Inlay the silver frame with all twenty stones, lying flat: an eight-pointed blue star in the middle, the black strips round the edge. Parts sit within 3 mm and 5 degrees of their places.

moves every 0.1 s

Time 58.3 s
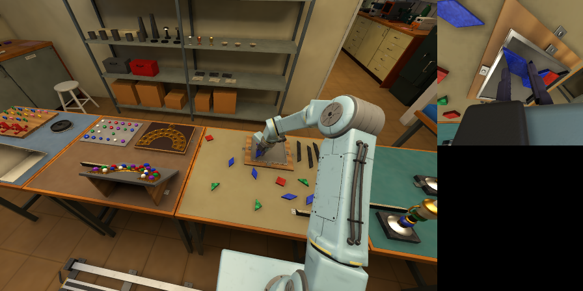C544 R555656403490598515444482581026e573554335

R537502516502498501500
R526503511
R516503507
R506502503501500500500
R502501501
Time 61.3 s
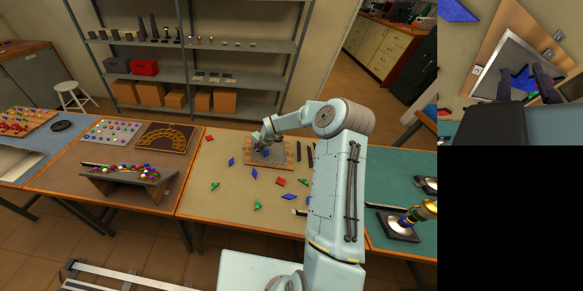C544 R549658404493599511437487577035e570557338

R452500488496495497500
R453501488496495496500
R453502488496495496500
R458505490496496497500
R466507492497496498500
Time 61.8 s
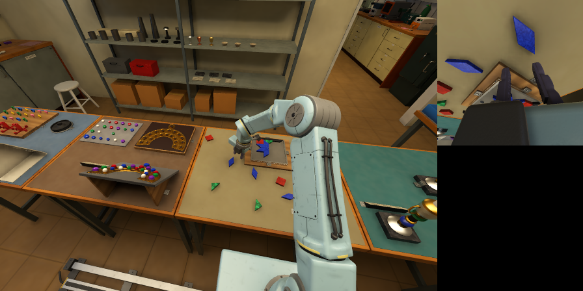C544 R524659398499600503430497571035e552557340

R478508494498497499500
R488507496
R495505499499500500500
hold
hold
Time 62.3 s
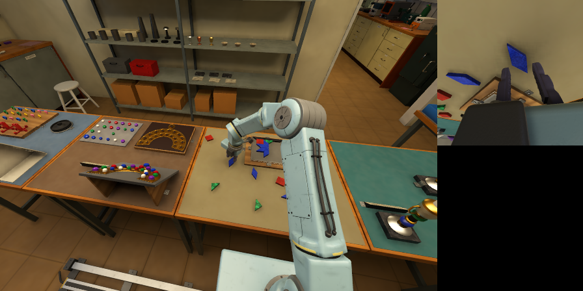C544 R517662396500600501428500570035e548559341

hold
hold
R500506500
R500511500
R500513500
R500511500
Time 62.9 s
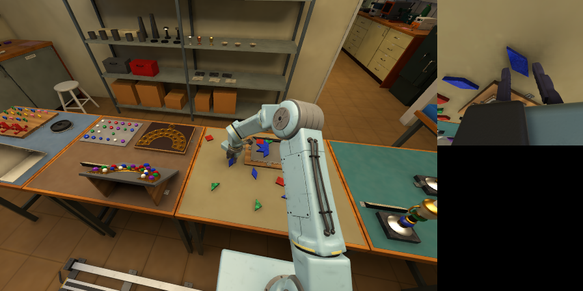C544 R518665396500600501428500570035e547561343

R499507501
R499503501
R499501501
R500500500500500500465
R500500500
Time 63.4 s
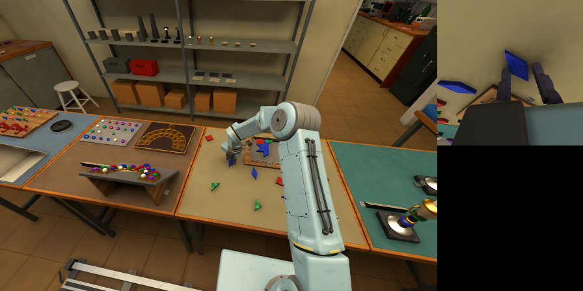C544 R517667396500600501428500570035e547562344

hold
hold
hold
hold
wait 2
R500494500
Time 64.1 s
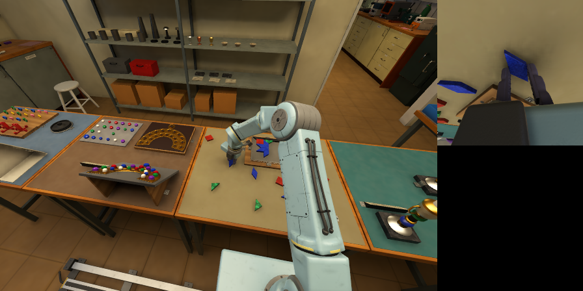C544 R517667396500600501428499570026e547562344

R502488501
R511481505501501501500
R523479511502502501500
R536481516503503502500
R543486519504504503500
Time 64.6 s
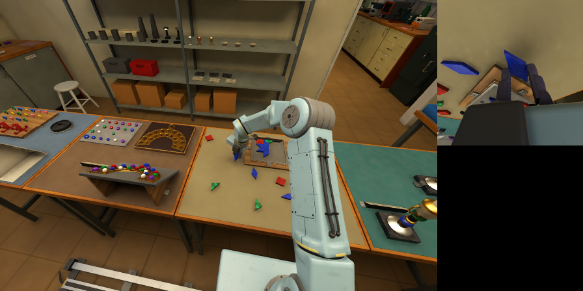C544 R526658401498600503430496571027e554558341

R546493521503504503500
R546498521503504503500
R548500521504504503500
R549500521504505503500
R547501521504505503500
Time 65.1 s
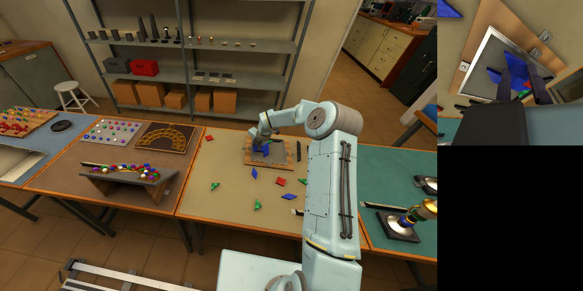C544 R552656412493599510437488576026e571562341

R546501521504504503500
R542501519503503503500
R536502516502503502500
R524504511502502501500
R515503507502501501500
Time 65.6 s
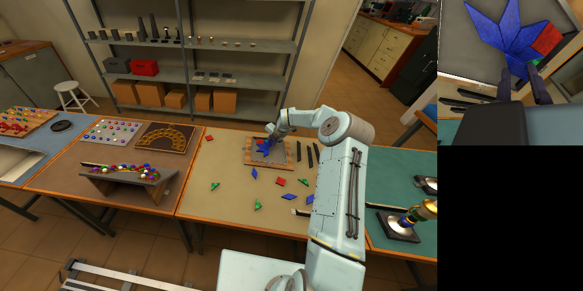C544 R572657421489598516442481579026e583570342

R507501504
hold
hold
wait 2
R501503500498500499500
R501506500497500499500
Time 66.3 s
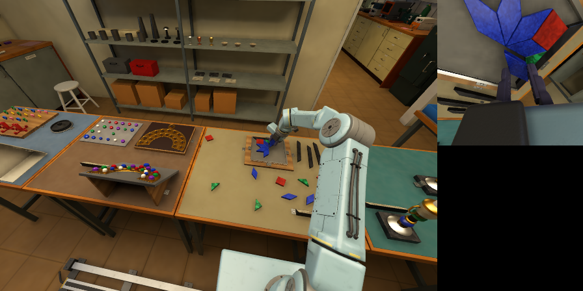C544 R574658422489598516442481579026e584572342

R500508501
R499506501
R498505501
R498505501
R499504501
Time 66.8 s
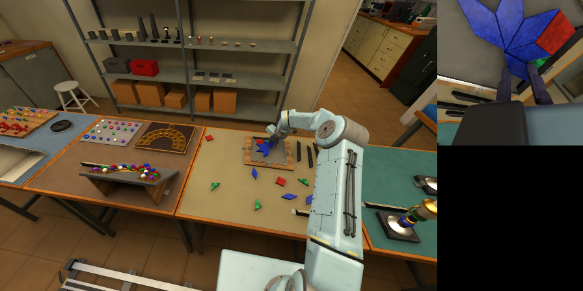C544 R574661423490598514442482580026e583574344

R499503501500500500510
R500501500500500500505
hold
hold
hold
hold
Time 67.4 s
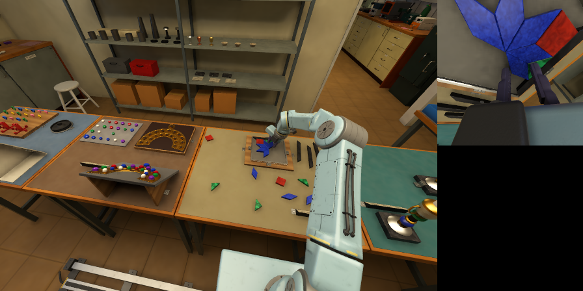C544 R574662423490598514442483580032e583575344

R499494500
R496488501500500500475
R482487505502501500500
R466492510503502501500
R454496513504503501500
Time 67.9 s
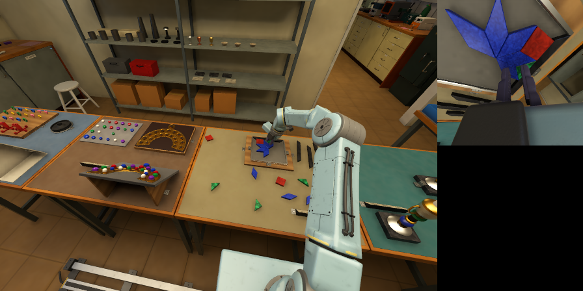C544 R569658424490598516443481580017e578572344

R448498515504503501500
R447499515505503501500
R447500515505503501500
R447500515505503501500
R447500515505502502500
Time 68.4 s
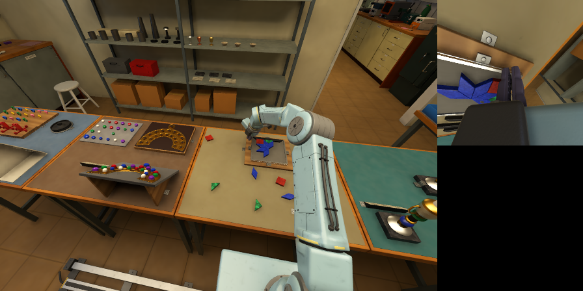C544 R538657433488596526449472581003e561574349

R447500515505502502500
R446500515504503502500
R446500515504503501500
R447500515505503501500
R447500514505503502500
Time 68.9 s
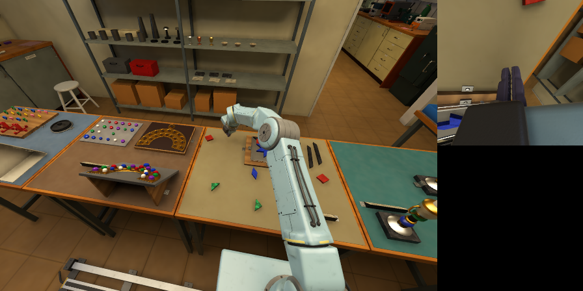C544 R509657441487593534454464581003e541581352

R447500514505503502500
R452502514505502501500
R458505512504502501500
R471507508503501501500
R484507505502501501500
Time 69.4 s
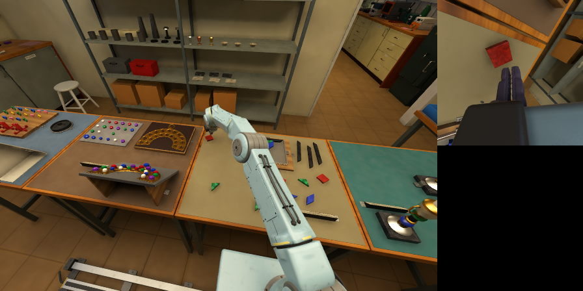C544 R485659447486590541458457580003e523596352

R494504503
hold
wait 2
R500500500
hold
hold
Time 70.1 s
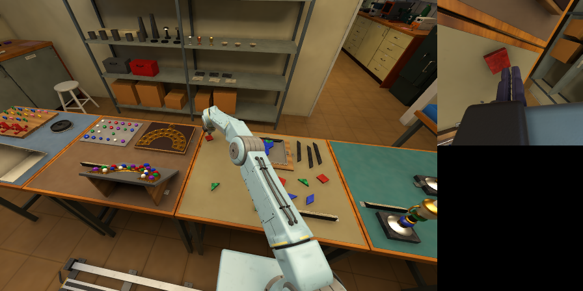C544 R483660448485590542459456580003e521599353

R500506500
R500512500
R500513500
R499509500
R500505500
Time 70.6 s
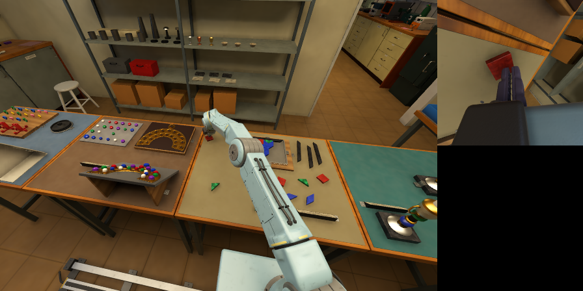C544 R483664448485590542459456580003e521602353

R500503499
R500502496498500499500
R498502491496500498500
R496502484492500497500
R496502478489500497500
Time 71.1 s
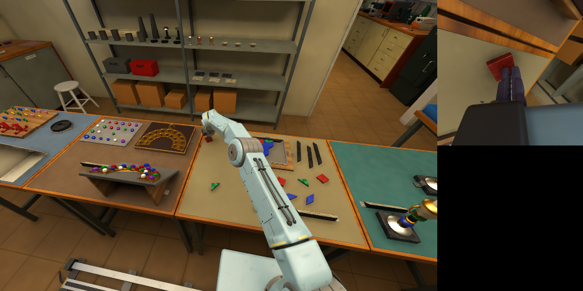C544 R482665444488592536458462583003e520601353

R495503476489500497500
R495503475488500496500
R494503475488500496500
R495502476489499496500
R496502481491500497500
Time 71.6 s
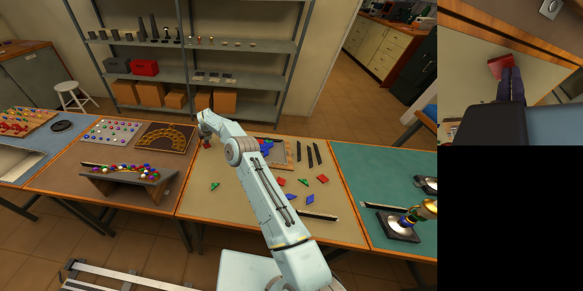C544 R480666431494599516456483588003e517598351

R497501487494500498500
R499496493496500499500
R501491496498500499540
R504488492496500498540
R508488485494500498539
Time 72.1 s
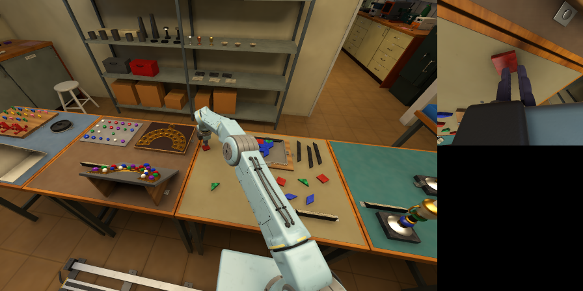C544 R480663426497600508456492589018e516595350

R508494485494500498500
R506498489495500498500
R502501494
hold
hold
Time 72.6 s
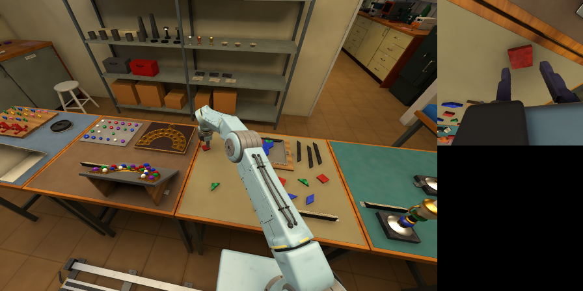C544 R482661421500600501455499589046e517591350

R500501500
hold
hold
R499506499
R498512498500499500500
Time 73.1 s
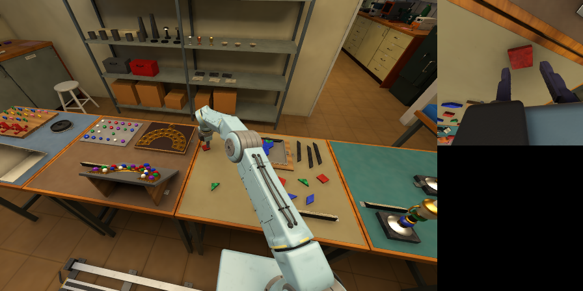C544 R482662421500600501455499589046e517591350

R498513498
R499510500
R500507501
R500504501
R500501501
